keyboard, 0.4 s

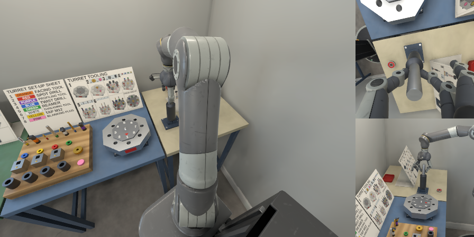R -43 512 659, 0 100 0, -16 0 99, 22, tips 0 -24 175, 30 95 176, 0 21 177, -30 95 176. Base. Head -37 46. Camera 1585, 0 72 69, 100 0 0

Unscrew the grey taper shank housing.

> a1 q43 x15
